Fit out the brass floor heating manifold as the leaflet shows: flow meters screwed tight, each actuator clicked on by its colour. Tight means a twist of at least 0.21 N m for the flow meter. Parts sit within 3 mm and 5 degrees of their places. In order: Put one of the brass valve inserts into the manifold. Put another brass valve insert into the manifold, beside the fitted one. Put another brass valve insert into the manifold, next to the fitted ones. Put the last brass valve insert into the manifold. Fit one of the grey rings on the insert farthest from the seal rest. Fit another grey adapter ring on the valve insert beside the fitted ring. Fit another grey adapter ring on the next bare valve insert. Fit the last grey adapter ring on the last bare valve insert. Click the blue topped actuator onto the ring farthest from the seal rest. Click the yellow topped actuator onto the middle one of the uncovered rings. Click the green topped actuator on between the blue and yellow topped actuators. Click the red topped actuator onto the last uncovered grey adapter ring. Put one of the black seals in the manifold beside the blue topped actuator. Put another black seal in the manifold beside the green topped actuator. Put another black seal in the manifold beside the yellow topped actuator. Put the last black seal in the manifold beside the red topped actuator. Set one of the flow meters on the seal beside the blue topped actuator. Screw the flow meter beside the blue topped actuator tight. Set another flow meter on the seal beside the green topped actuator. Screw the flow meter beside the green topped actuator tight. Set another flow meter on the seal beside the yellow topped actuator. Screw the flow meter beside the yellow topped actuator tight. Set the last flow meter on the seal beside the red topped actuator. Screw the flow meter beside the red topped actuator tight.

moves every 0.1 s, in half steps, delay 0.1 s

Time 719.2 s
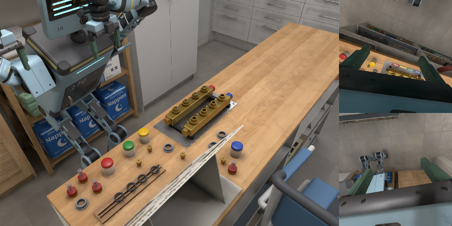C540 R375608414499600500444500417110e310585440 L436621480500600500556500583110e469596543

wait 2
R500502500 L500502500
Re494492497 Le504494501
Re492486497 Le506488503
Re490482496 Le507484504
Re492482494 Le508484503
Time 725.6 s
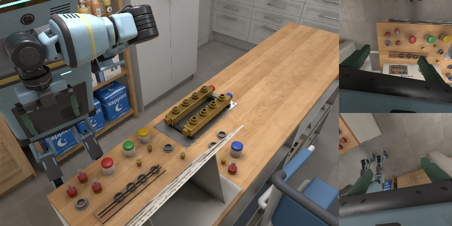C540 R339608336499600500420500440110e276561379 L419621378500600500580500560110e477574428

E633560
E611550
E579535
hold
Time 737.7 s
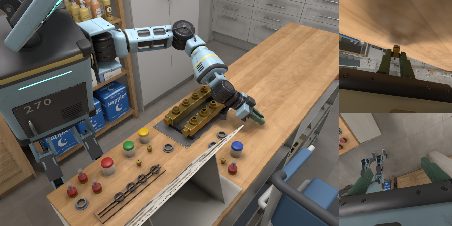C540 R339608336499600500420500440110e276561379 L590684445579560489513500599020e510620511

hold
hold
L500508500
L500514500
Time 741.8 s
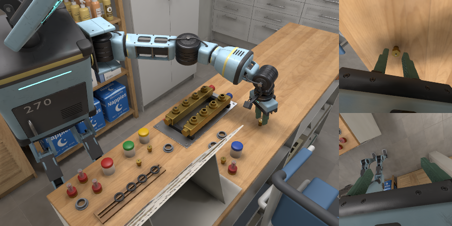C540 R339608336499600500420500440110e276561379 L589685445514599506462500593032e514621479

hold
hold
L500500500500500500468
hold
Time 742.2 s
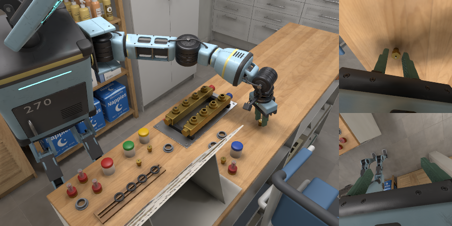C540 R339608336499600500420500440110e276561379 L589686445515599506462500593026e514621479

hold
hold
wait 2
L490474508
L476448518500502500500
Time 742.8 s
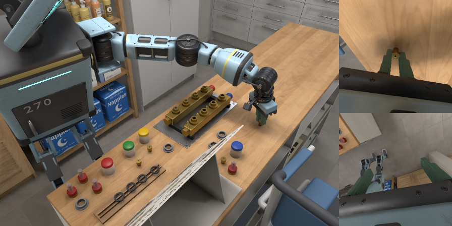C540 R339608336499600500420500440110e276561379 L588686445514599506463500593017e514620481

L457438533500504500500e497462594
L441446541e488468604
L435454545500504502500
L433460547
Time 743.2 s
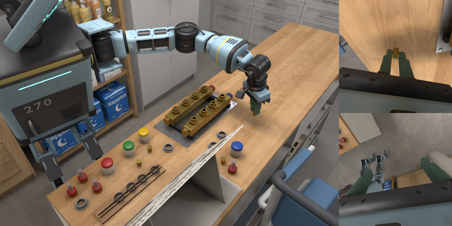C540 R339608336499600500420500440110e276561379 L579673452516599505465500594017e512614502

L437470545500502502500
L441472541500502502500
L435472545500504502500
L427470549500504502500
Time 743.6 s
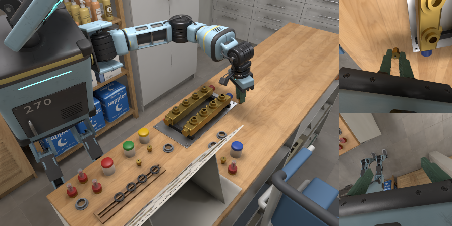C540 R339608336499600500420500440110e276561379 L563666463516599505467501595017e506615520

L433476547500504502500
L447484537
L468494521
L488498510
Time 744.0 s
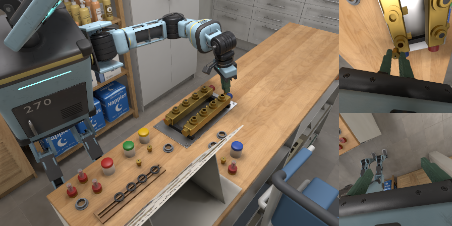C540 R339608336499600500420500440110e276561379 L552662471515599504469501595017e500617531

L498500502
hold
L500500500
hold
hold
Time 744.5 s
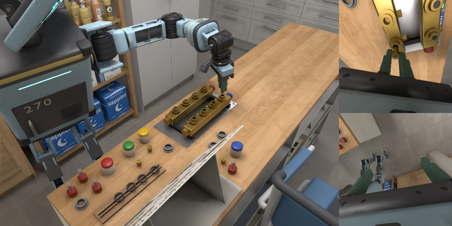C540 R339608336499600500420500440110e276561379 L551662471515599505469500595017e500617531

L500502500
L502506500
L502510500
L502512498
L500518498
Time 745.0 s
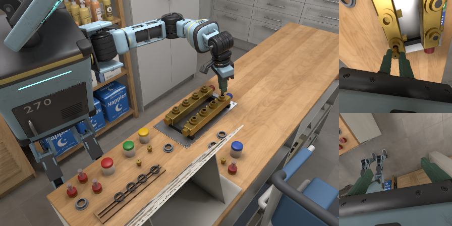C540 R339608336499600500420500440110e276561379 L552664471515599505469500595017e500618531

L500522500
L500526502
L500524500
L500514500
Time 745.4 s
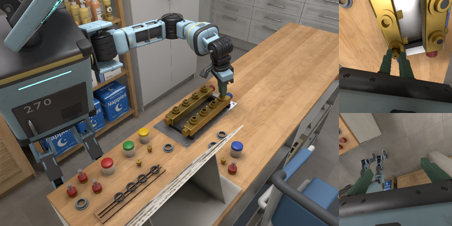C540 R339608336499600500420500440110e276561379 L552669471515599505469500595017e500618531

L500504500
hold
hold
L500502500500500500511
hold
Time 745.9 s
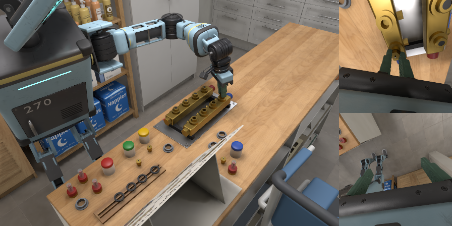C540 R339608336499600500420500440110e276561379 L552669471515599504469500595019e500618531

hold
hold
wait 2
L498490498498486500500
L498482496496470500500
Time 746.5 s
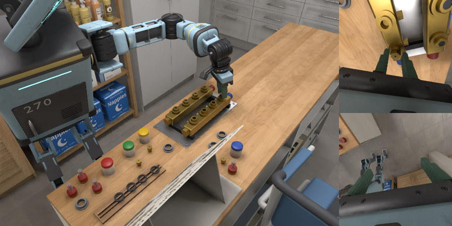C540 R339608336499600500420500440110e276561379 L551669471515599505465501594028e500618531

L496480492494462502500
L496484488492462502500
L496486484494462502500
L494488482494462502500
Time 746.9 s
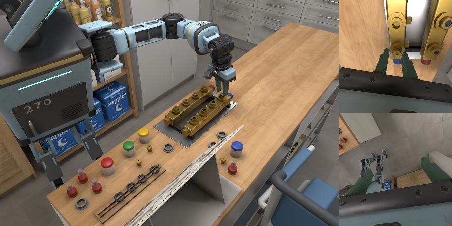C540 R339608336499600500420500440110e276561379 L551665468512599504440505580028e501617529

L492492482494464502500
L492494482494464500500
L492494480496462500500
L492496480496462502500
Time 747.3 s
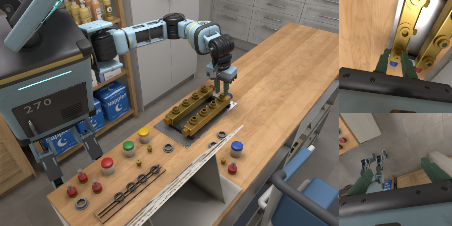C540 R339608336499600500420500440110e276561379 L549664464511599503420507560028e502616527

L492498480494464502500
L492498480494464502504
L492498478494462502500
L492500478496462502500
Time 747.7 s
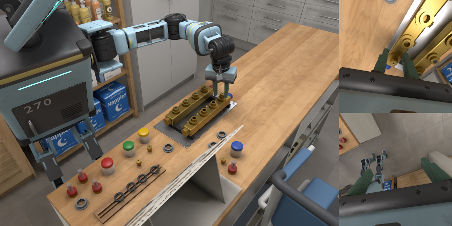C540 R339608336499600500420500440110e276561379 L547663459509600501405508531032e504616524

L492500480496462502500
L492500480496464502500
L492500480496464504500
L494502480496462504500e508492488
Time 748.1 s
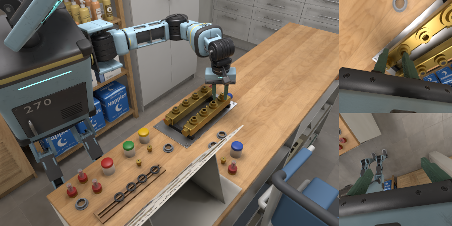C540 R339608336499600500420500440110e276561379 L546663455506600501400506507032e505616522

L494502480496462502500e508492488
L492500478496462502500e508492490
L490502480498462502500
L492500480496464502500
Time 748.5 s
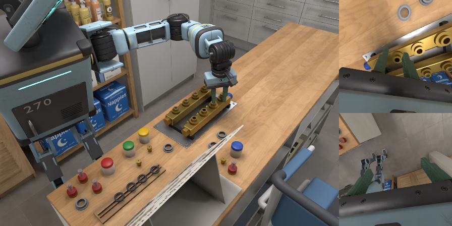C540 R339608336499600500420500440110e276561379 L544664450504600500403504475032e507614519

L492502480496464504500
L494502480498462504500
L494504480498462504500
L492504480498462504500
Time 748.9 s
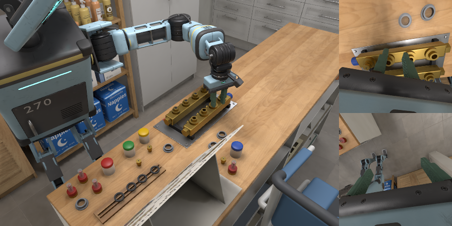C540 R339608336499600500420500440110e276561379 L543664446502600498412501452032e508614516

L492502480498462502500
L492502480498464502500
L492504480498464504500
L492504480498462504500
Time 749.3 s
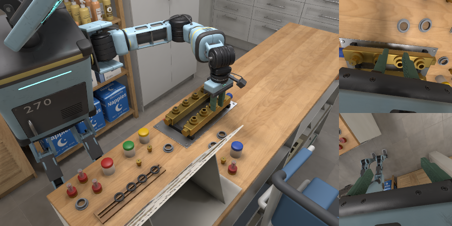C540 R339608336499600500420500440110e276561379 L541665442500600497429498429032e509613513

L492502480500462504500
L492502480500462504500e506490484
L492504478498464504500
L494502480498464504500
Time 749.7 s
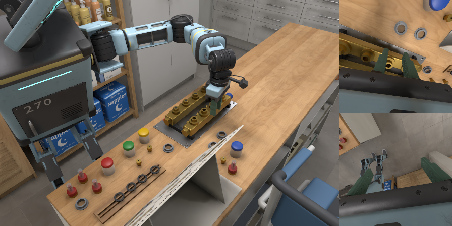C540 R339608336499600500420500440110e276561379 L539665437498600496455495411032e510612510

L494504480500462504500
L494504480500462504500
L492502480500462504500
L492502480500462504500
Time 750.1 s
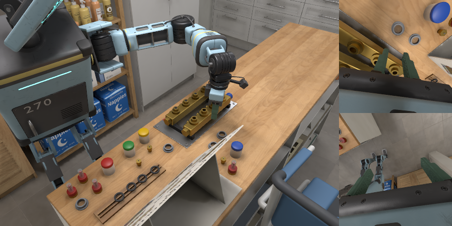C540 R339608336499600500420500440110e276561379 L538666433496600495480494402032e511612507

L494504478500464504500
L494504480500464506500
L494502480502462506500
L494502478502462504500
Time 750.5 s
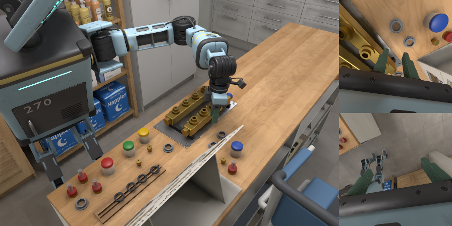C540 R339608336499600500420500440110e276561379 L537667428493600494508495400032e512612503

L494504478502464504500
L494504480500464504500
L496502480500462506500e502492486
L496502480502464506500
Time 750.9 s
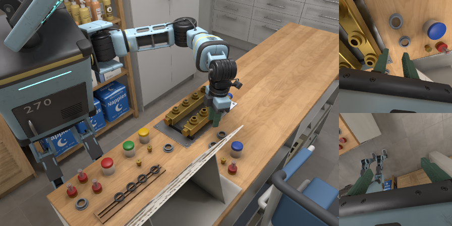C540 R339608336499600500420500440110e276561379 L536667423491599493539497408032e513611499

L496502476502468506500
L496504468500474506500
L503506454498486506500
L509508440496496508500
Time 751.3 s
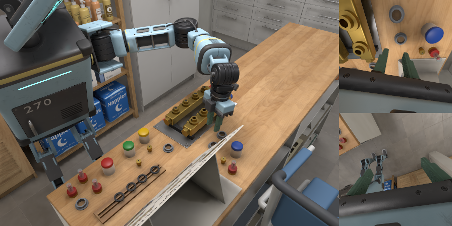C540 R339608336499600500420500440110e276561379 L535668417488599491553499415032e514611493

L527504436496500510500
L541500439496500510500
L533504441494500508500
L517510442494502508500
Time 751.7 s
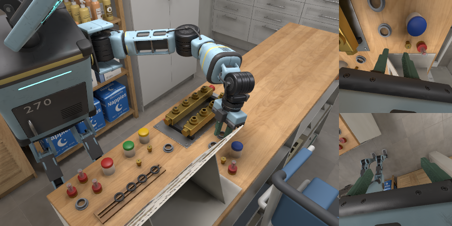C540 R339608336499600500420500440110e276561379 L542669402480597487553500415032e514612476

L507522456496500508500
L502534472496500506500
L502528486
L502512496
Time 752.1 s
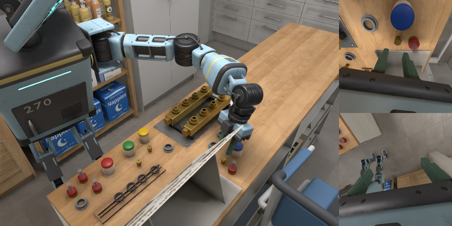C540 R339608336499600500420500440110e276561379 L543675396476596486552500415032e513616468

L500502500
hold
hold
hold
L500512500500488500500
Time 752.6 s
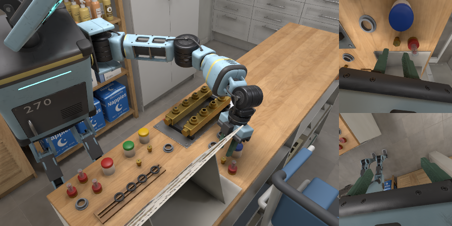C540 R339608336499600500420500440110e276561379 L543675396477596485552500415032e513616468

L500522500500476500500
L500526500500472500500
L502524498500474500500
L500526500500484500500
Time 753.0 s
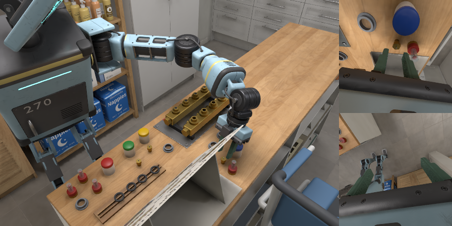C540 R339608336499600500420500440110e276561379 L543679396479596482566500424032e513618470

L500526500500494500500
L500524500
L500520500
L500514500
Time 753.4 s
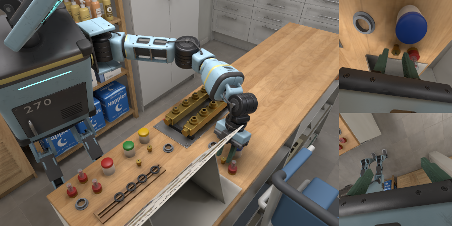C540 R339608336499600500420500440110e276561379 L543685396480596481569500428032e513620471

hold
hold
L500500500500500500468
hold
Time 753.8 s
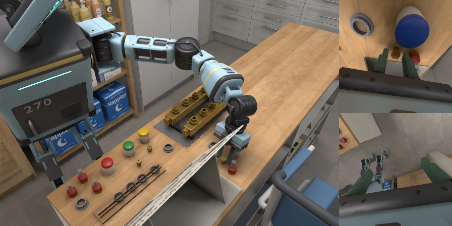C540 R339608336499600500420500440110e276561379 L543686396480596481569500428030e513620470

hold
hold
hold
hold
L500472518500492500500e504478528
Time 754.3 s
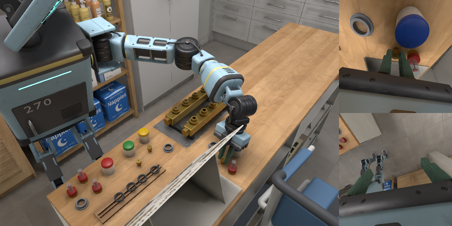C540 R339608336499600500420500440110e276561379 L543686396480596481569500428017e513620470

L499446538500482500500
L499436568500476500500
L497446590502476500500
L496456600502474500500
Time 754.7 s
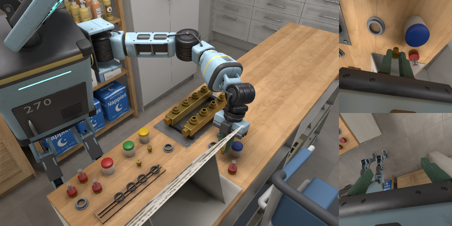C540 R339608336499600500420500440110e276561379 L543675407484596479578500438017e514614488

L496464600502474500500
L497472588500478502500
L497476576500482502500
L499478582500480500500
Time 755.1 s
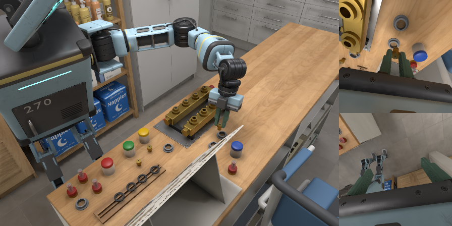C540 R339608336499600500420500440110e276561379 L542668429488596476589500454017e511614508

L499474594500476500500
L496476604500474502500
L496480604500476502500
L497492584500480502500
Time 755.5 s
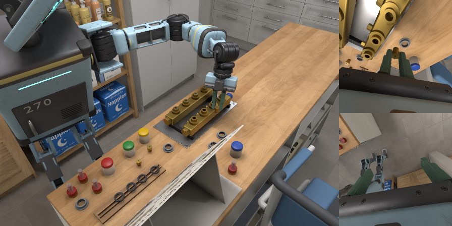C540 R339608336499600500420500440110e276561379 L541663447492596474595500469017e502617527

L497502560500484502500
L499506534500490500500
L500504514
hold
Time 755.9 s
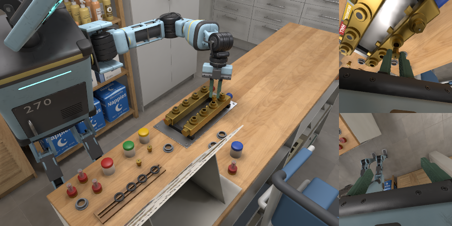C540 R339608336499600500420500440110e276561379 L541663459494596473598500479017e497618534

hold
hold
L500504500
L500510502
L500518502
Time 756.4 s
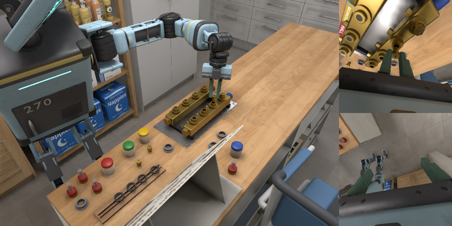C540 R339608336499600500420500440110e276561379 L541664459494596473598500479017e497618534

L500522500
L500524500
L500522500
L500512502
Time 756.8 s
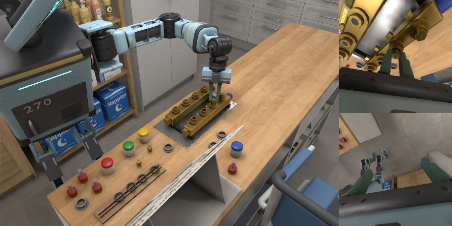C540 R339608336499600500420500440110e276561379 L541669459494596473598500479017e497619535

L500504502
hold
hold
L500502500500500500511
hold
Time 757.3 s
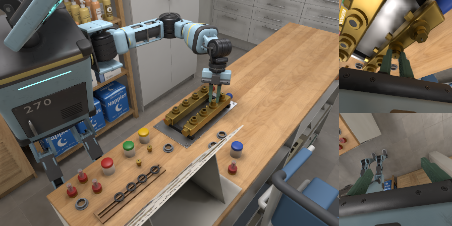C540 R339608336499600500420500440110e276561379 L541669459494596473598500479020e497619535

L500500500
hold
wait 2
L494478496502514496500
L486460490504528492500
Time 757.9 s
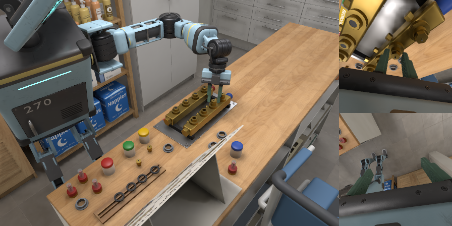C540 R339608336499600500420500440110e276561379 L540668459494596473597499475028e497619535

L472462480504534490500
L458478469504536490504
L449490463504538490500
L447498461504538492500
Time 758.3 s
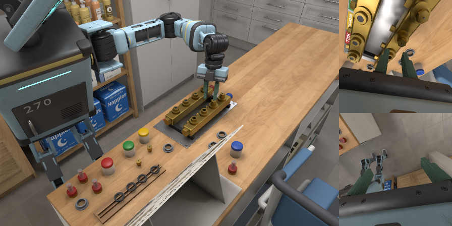C540 R339608336499600500420500440110e276561379 L534662454495597477588493454032e499618532

L449502461504536492500
L449504461504536492500
L449504461502538492500
L449504461502538492500
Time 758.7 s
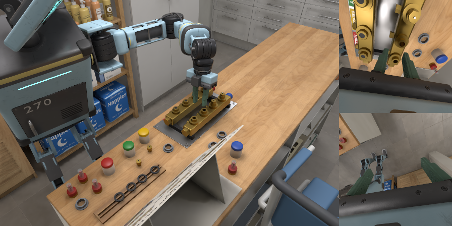C540 R339608336499600500420500440110e276561379 L522663446496598482571490431032e502617528

L449506463504538492500
L449508463504536494500
L449508461504536494500e521486460
L449508461504538494500e521482456
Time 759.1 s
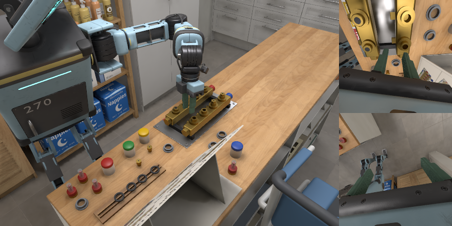C540 R339608336499600500420500440110e276560379 L511664437497599485549489413032e506615520

L449506461504538494500e523480452
L447508463506538496500e521486448
L449504463504538496500e517490442
L449506463504538496500
